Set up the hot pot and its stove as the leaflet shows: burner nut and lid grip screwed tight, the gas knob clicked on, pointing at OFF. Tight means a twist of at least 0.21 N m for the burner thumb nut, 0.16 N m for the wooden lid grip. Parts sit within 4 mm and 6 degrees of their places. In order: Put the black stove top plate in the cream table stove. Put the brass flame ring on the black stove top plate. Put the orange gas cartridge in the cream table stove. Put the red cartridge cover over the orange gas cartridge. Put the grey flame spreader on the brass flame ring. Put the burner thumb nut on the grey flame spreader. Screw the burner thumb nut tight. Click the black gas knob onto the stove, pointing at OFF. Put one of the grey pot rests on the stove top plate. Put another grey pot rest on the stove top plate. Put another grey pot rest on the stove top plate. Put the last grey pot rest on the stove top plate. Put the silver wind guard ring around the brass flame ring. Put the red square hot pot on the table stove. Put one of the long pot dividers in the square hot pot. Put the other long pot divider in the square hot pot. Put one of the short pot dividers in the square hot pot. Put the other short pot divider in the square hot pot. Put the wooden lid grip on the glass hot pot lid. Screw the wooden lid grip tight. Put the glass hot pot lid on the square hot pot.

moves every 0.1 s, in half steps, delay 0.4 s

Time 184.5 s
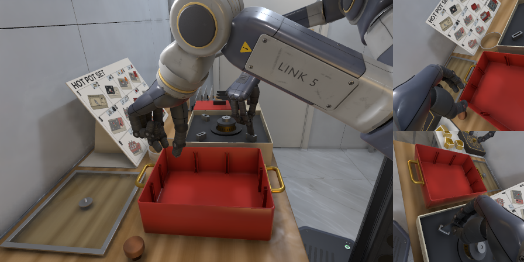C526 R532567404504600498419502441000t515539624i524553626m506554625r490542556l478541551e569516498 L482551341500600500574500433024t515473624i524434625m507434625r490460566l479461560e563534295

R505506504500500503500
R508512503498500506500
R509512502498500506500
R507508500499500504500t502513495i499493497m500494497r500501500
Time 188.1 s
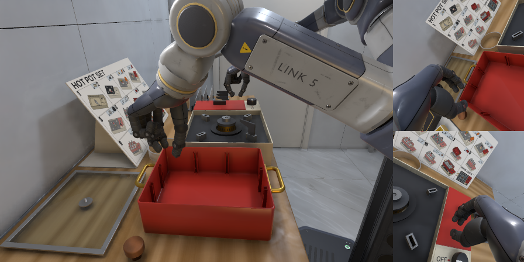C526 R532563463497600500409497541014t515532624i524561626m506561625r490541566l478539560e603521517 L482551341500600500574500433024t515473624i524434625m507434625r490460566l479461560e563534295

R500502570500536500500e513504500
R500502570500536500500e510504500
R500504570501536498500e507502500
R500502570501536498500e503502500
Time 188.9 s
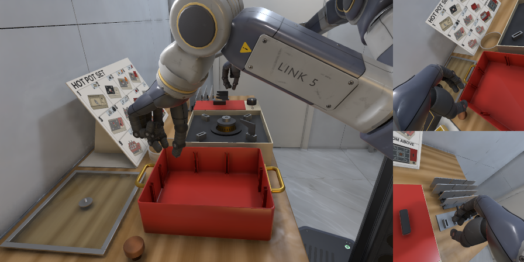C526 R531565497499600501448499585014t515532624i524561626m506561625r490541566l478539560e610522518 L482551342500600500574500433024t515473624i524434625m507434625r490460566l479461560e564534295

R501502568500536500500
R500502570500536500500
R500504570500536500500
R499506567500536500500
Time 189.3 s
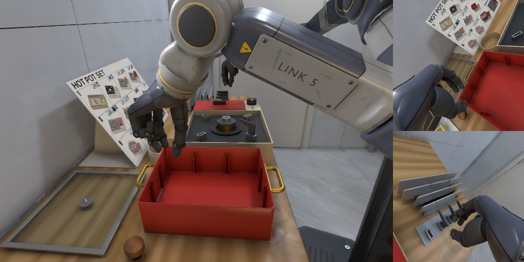C526 R530566511500600501471499596014t515532624i524561626m506561625r490541566l478539560e609522518 L482551342500600500574500433024t515473624i524434625m507434625r490460566l479461560e564534295

R500518560500532500500e480496497
R501532548502524501500
R502536527502512501500
R502532507500504500500
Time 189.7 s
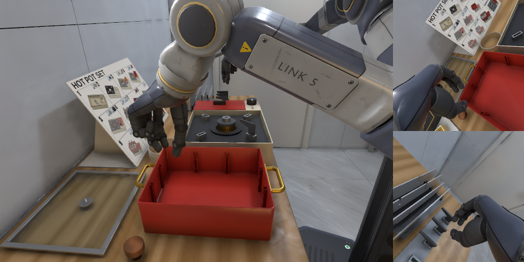C526 R530567526500600500498500600014t515532624i524561626m506561625r490541566l478539560e606522517 L482551342500600500574500433024t515473624i524434625m507434625r490460566l479461560e564534295

R501516498
R503504500
hold
hold
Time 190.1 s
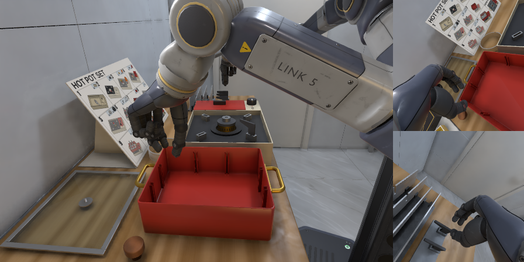C526 R530575535500600499514501599014t515532624i524561626m506561625r490541566l478539560e605524516 L482551342500600500574500433024t515473624i524434625m507434625r490460566l479461560e564534295

R503518500
R503538500
R503540500
R503532500502500501500e499508494
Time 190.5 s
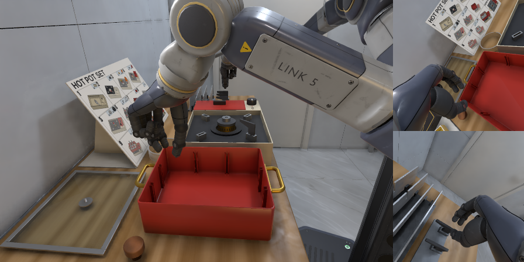C526 R530576535500600500513500599014t515532624i524561626m506561625r490541566l478539560e605525516 L482551342500600500574500433024t515473624i524434625m507434625r490460566l479461560e564534295

R501516498
hold
hold
Rt500504500i500494500m500496500
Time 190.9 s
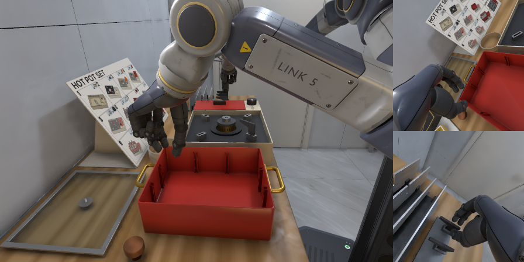C526 R530584535500600500513500599014t515532624i524561626m506561625r490541566l478539560e605528514 L482551342500600500574500433024t515473624i524434625m507434625r490460566l479461560e564534295

Rm500495500
Rt500505500i500493499m500495500
Rt500504500i500493499m500495500
Rt500504500m500495500
Rt500499500i500499500m500495500
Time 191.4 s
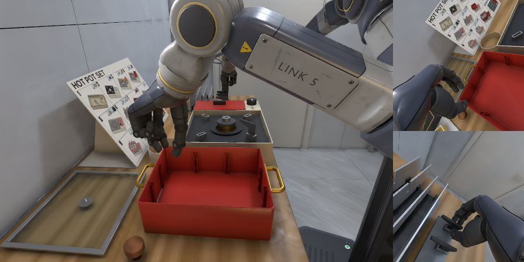C526 R530584535500600500513500599008t515535624i524557626m506558625r490541566l478539560e605528514 L482551342500600500574500433024t515473624i524434625m507434625r490460566l479461560e564534295

R503500500t500507497i499497498m500498498r500500499l500500499
Rt501514495i498495497m499496497r500500497l501500497
Rt502520493i498492497m499495496
Rt502517494i498492497m499493496r500500497
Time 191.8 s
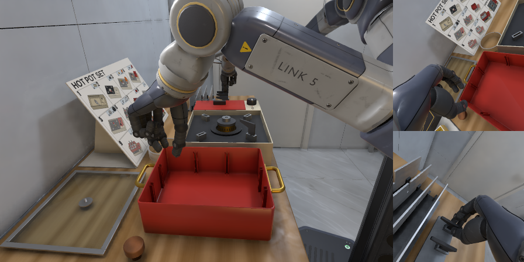C526 R530584535500600500514500599002t515536625i524553626m506554626r490541566l478539560e605528514 L482551342500600500574500433024t515473624i524434625m507434625r490460566l479461560e564534295

Rr500500497l501500497
Ri497490496
Rr500500497
R503494500r500500497l500500498
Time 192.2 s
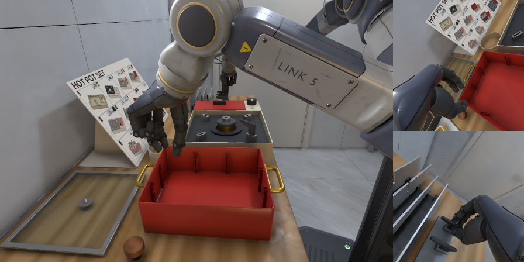C526 R530584535500600500513500599000t515539624i524554626m506554625r490540563l479539557e605528514 L482551342500600500574500433024t515473624i524434625m507434625r490460566l479461560e564534295

R503476500
R502452501r500501497l500500498
R501424498500498500500
R500406493498496499500e494460518
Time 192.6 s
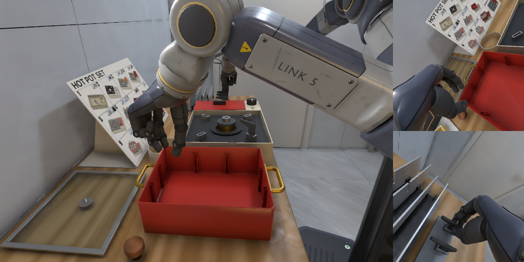C526 R530584535500600500513500599000t515539624i523553626m506554625r491540560l479539554e605528514 L482551342500600500574500433024t515473624i524434625m507434625r490460566l479461560e564534295

R496412479497486498500r499501499l500501499e496456519
R488428463495472496500
R485452454494466498500
R486476449494464498500r500501499l500501499
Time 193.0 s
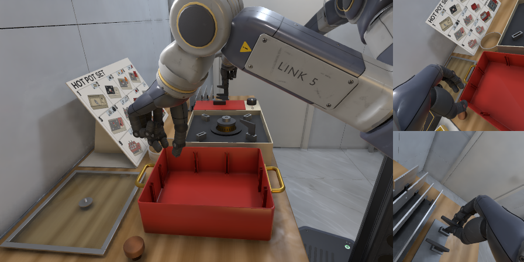C526 R530571534500600500513500599000t515539624i523553625m506554625r491541558l479539552e605522517 L482551342500600500574500433024t515473624i524434625m507434625r490460566l479461560e564534295

R487490450494464498500
R484494451494464498500e496492502
R484498451492464497500
R484498451494464495500
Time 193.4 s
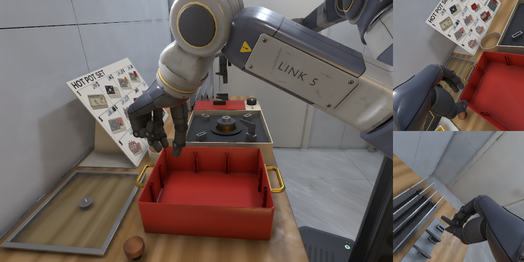C526 R527558524503600496488504599000t515539624i523553625m506554625r490542557l479540552e604517519 L482551342500600500574500433024t515473624i524434625m507434625r490460566l479461560e564534295

R484498448495464496500
R484498448495464496500
R486498449495464494500e484492498
R486498449495466494500e481488498
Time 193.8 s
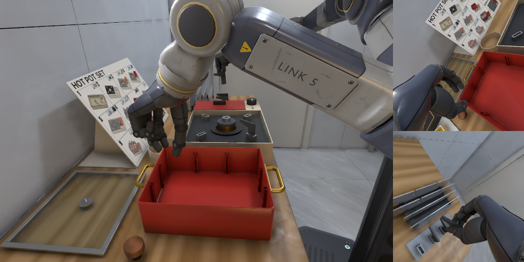C526 R523557513507600493461509592000t515539624i523553625m506554625r490542556l478541551e603516519 L482551342500600500574500433024t515473624i524434625m507434625r490460566l479461560e564534295

R484496451496466495500
R486496449496464495500
R486498449496464495500
R484498448496464495500
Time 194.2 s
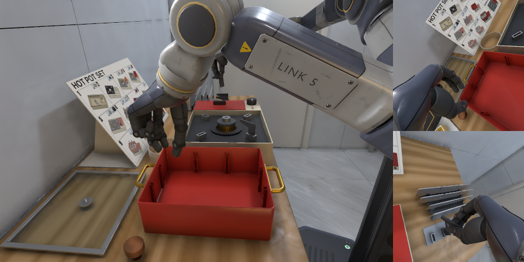C526 R519557502513599492438514577000t515539624i523553625m506554625r490542556l478541551e600515519 L482551341500600500574500433024t515473624i524434625m507434625r490460566l479461560e564534295

R484496451498464496500
R486496449499464494500e472488491
R484498448498466493500e468488489
R484498448499466494500t501515494m500493497l500501500e467488488
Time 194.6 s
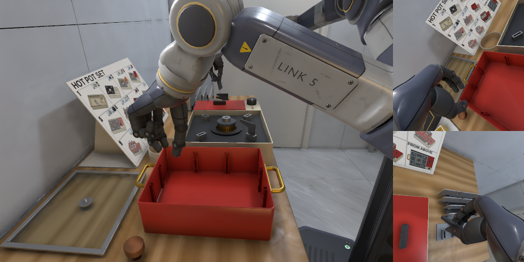C526 R516557490520598495420519557000t515539624i523553625m506554625r490542556l478541551e595514517 L482551341500600500574500433024t515473624i524434625m507434625r490460566l479461560e564534295

R486498449499464494500
R486498449500464493500
R487498448500464493500
R487496448501464496500
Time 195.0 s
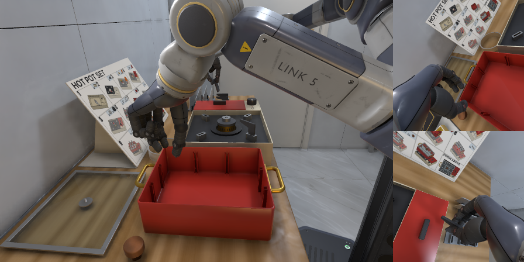C526 R512556479525597501408524533000t515539624i523553625m506554625r490542556l478541551e588512514 L482551341500600500574500433024t515473624i524434625m507434625r490460566l479461560e564534295

R487496448501464496500
R486498449502466494500
R486498449502466494500e462488471
R487498448502464494500e463482472
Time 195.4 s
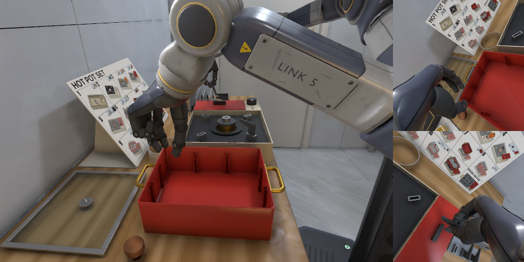C526 R508556467529595509404529506000t515539624i523553625m507554625r490542556l478542551e580510510 L482551341500600500574500433024t515473624i524434625m507434625r490460566l479461560e564534295

R487498448504464495500
R487496448502464497500
R487496448502464497500
R488502449505466496500
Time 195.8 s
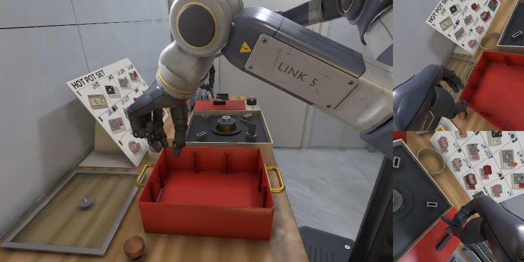C526 R505556456530593519408534480000t515539624i523553625m507554625r490542556l478542551e571508504 L482551341500600500574500433024t515473624i524434625m507434625r490460566l479461560e564534295

R491518456505470496500
R494534465504476498500
R499538482500486500500
R501534496
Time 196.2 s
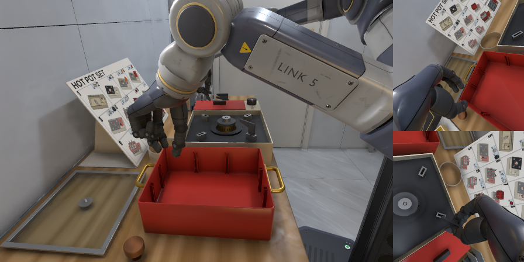C526 R501555446527592529416537459000t515539624i523553625m507554625r490542556l478542551e563506496 L482551341500600500574500433024t515473624i524434625m507434625r490460566l479461560e564534295

R503518502
hold
hold
hold
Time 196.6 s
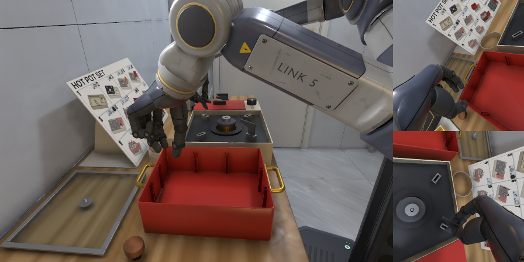C526 R500564439524591534424539448000t515539624i523553625m507554625r490542556l478542551e561510491 L482551341500600500574500433024t515473624i524434625m507434625r490460566l479461560e564534295

R500502503499504504500
R499504504497508510500e507500510
R500506503
R502506501500502503500
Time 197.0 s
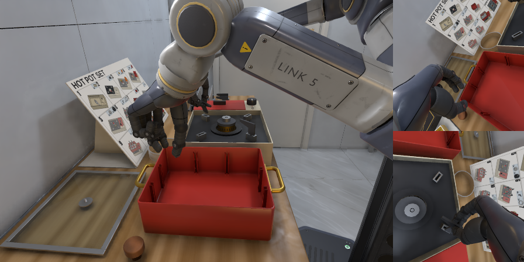C526 R500564439524591534424539448000t515539624i523553625m507554625r490542556l478542551e562510492 L482551341500600500574500433024t515473624i524434625m507434625r490460566l479461560e564534295

R503506500
R503504500
R502502497
R505500496497500500500
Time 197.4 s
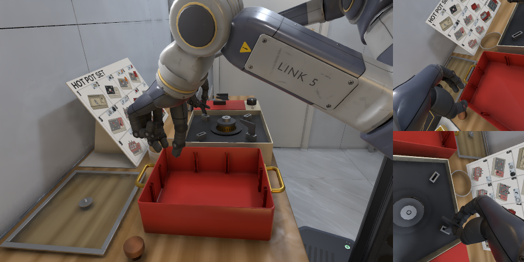C526 R499566440521592533420535451000t515539624i523553625m507554625r490542556l478542551e563511493 L482551341500600500574500433024t515473624i524434625m507434625r490460566l479461560e564534295

R510498503487500508500
R513496512475498516500
R514496518472496521500t502514495i499491496m499492496r500501500
R514500518470496520500
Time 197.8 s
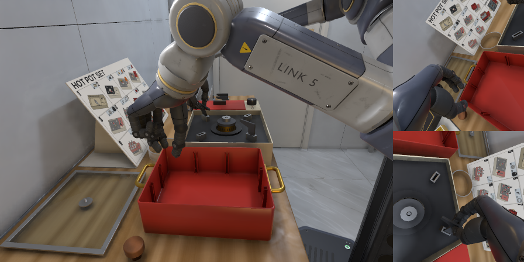C526 R499567439520593531420534450000t514539624i523553625m507554625r490542556l478542551e563511493 L482551341500600500574500433024t515473624i524434625m507434625r490460566l479461560e564534295

R514502518471498518500
R511504516475500516500e561538526
R507502508484500511500
hold
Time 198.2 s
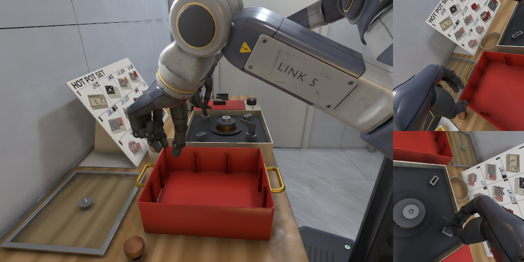C526 R501567442505599510418510444000t515539624i524553625m506554625r490543556l478542551e576520503 L482551342500600500574500433024t515473624i524434625m507434625r490460566l479461560e564534295

hold
R503500500
R503500502
R505506504497500500500
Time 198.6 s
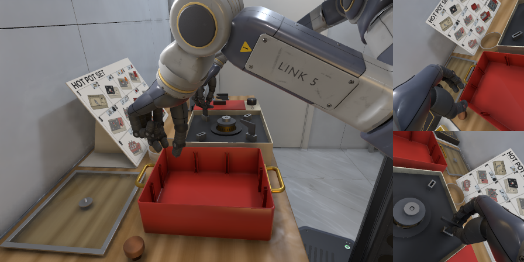C526 R502567443498600500418499443000t515539624i524553625m506554625r490543556l478542551e585526506 L482551341500600500574500433024t515473624i524434625m507434625r490460566l479461560e564534295

R505512504495500504500
R505512504495500504500
R504508505496500502500t502511496i498494498m499494497
R503504502t501504499i499498499m500498499
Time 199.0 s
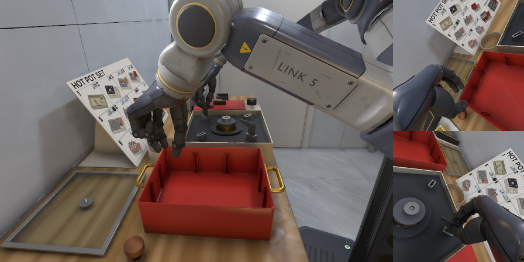C526 R502569443498600499418498443000t515539624i524553625m506554625r490543556l478542551e585526506 L482551341500600500574500433024t515473624i524434625m507434625r490460566l479461560e564534295

Rt500499500i500501500m500501500
Rt500498500i500502500m500502500
Rt500497500i500503500m500503500
Rt500496500i500504500m500504500
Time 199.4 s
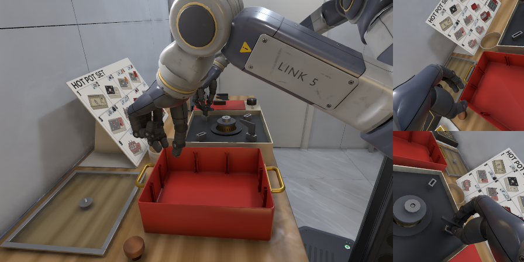C526 R502570444497600497418495443001t515538624i524553625m506554625r490543556l478542551e588529506 L482551341500600500574500433024t515473624i524434625m507434625r490460566l479461560e564534295

Rt500495500i500507500m500506500r500498503l501498502
Rt500497500r500499503l501497504
Rr500498507l500499504
Rr500500504l500499503
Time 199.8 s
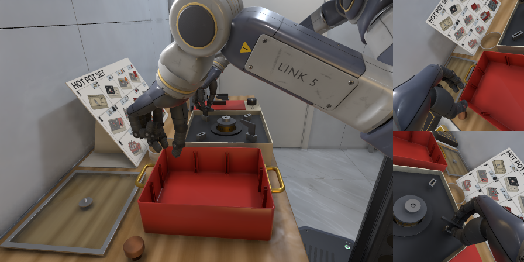C526 R502570444497600497418495443009t515534624i524557625m506558625r490543556l478542551e588529506 L482551341500600500574500433024t515473624i524434625m507434625r490460566l479461560e564534295

R502496501r500499503
R503478502r500500502l500500502
R505460506500498500500t500501500i499499500m500499500r500499504l501500504
R513456530500490500500r500500502l500500502
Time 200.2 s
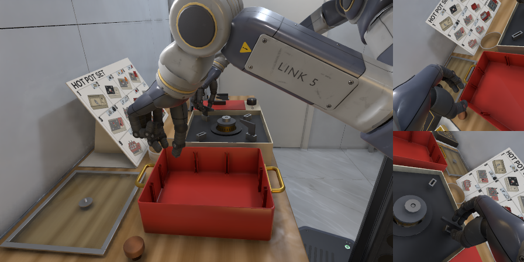C526 R502570444497600497418495443016t515532624i524562625m506562625r490541562l478540555e588529506 L482551341500600500574500433024t515473624i524434625m507434625r490460566l479461560e564534295

R522464561500482500500r500500502l500500502
R529482584500476500500r500500501l500500501e543488530
R533500595501472498500e545492526
R534508598501470498500e541498518
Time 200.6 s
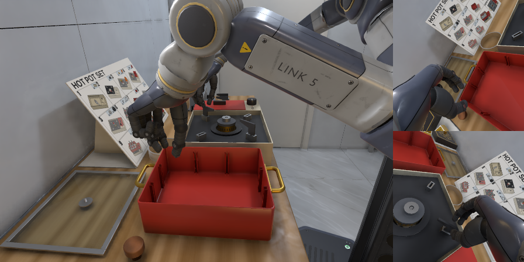C526 R503564446497600497420496440014t515532624i524561625m506562625r490541565l479539558e588526508 L482551341500600500574500433024t515473624i524434625m507434625r490460566l479461560e564534295

R534508598501470498500e533498512
R534508598501470498500e524496511
R534508598503470500500e516492509
R534508598503470500500e508486509
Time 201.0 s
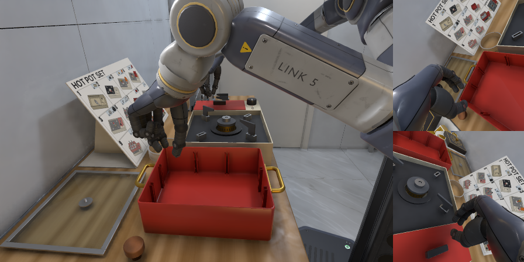C526 R511562469498600497436496424014t515533624i523561625m506561625r490541566l479539559e598525514 L482551342500600500574500433024t515473624i524434625m507434625r490460566l479461560e564534295

R534508598503470500500e500480510
R534508598503468500500e491478508
R533508595503468500500e482474507
R533508595503470500500e475470506
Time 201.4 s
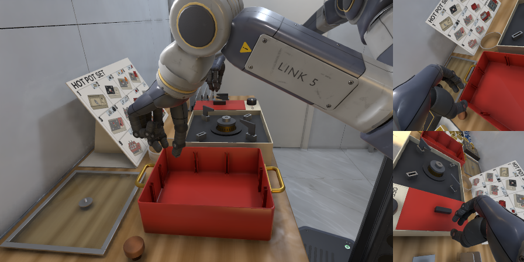C526 R517564489499600498452497412014t515533624i523561625m506561625r490541566l479539559e603523516 L482551341500600500574500433024t515473624i524434625m507434625r490460566l479461560e564534295

R532510594503472500500
R527522578503476500500
R521536556503482500500
R513538530503490500500
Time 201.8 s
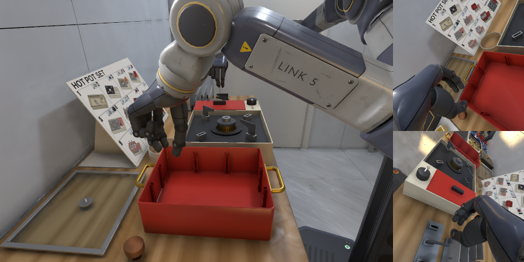C526 R525567513499600499477499403014t515533624i523561625m506561625r490541566l479539559e601518518 L482551342500600500574500433024t515473624i524434625m507434625r490460566l479461560e564534295

R506532509
R501518498
R501504498501500498500
hold
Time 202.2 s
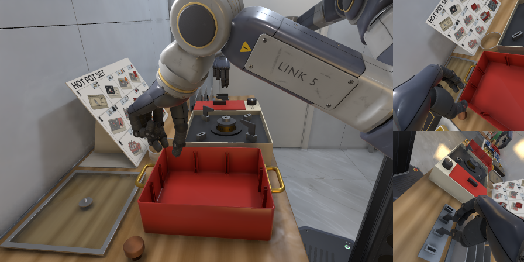C526 R529573524499600499487499401014t515533624i523561625m506561625r490541566l479539559e595516517 L482551342500600500574500433024t515473624i524434625m507434625r490460566l479461560e564534295

hold
hold
hold
hold
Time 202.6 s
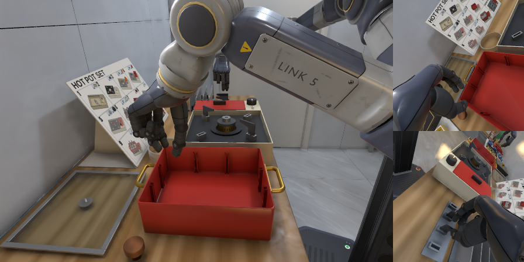C526 R529575524500600500488500401014t515533624i523561625m506561625r490541566l479539559e594516516 L482551342500600500574500433024t515473624i524434625m507434625r490460566l479461560e564534295

R502500497
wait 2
R503498500
hold
R501508498
R498528499
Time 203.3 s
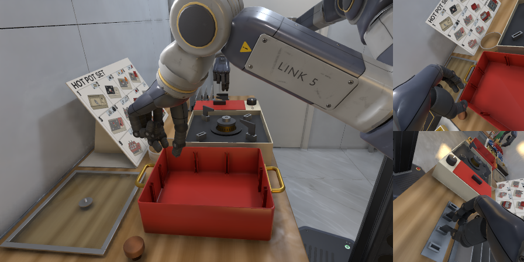C526 R529575524500600500488500401014t515533624i523561625m506561625r490541566l479539559e595517516 L482551342500600500574500433024t515473624i524434625m507434625r490460566l479461560e564534295

R498540499
R501536498
R503524500
hold
hold
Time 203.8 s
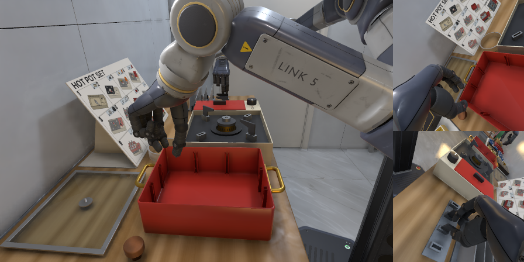C526 R528582524500600500488500401014t515533624i523561625m506561625r490541566l479539559e593519514 L482551342500600500574500433024t515473624i524434625m507434625r490460566l479461560e564534295

Rt500503500i500496500m500496500
Rt500504500i500495500m500495500
Rm500495500
Rt500504500i500495500m500495500
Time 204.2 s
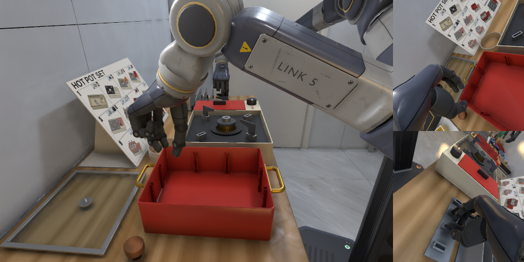C526 R528584524500600500488500401014t515533624i523561625m506561625r490541566l479539559e592520514 L482551342500600500574500433024t515473624i524434625m507434625r490460566l479461560e564534295

Rt500504500i500495500m500495500
Ri500495500m500495500
Rt500503499i500498499m500498499
Rt501510496i499496498m500496497r500500497l500500498
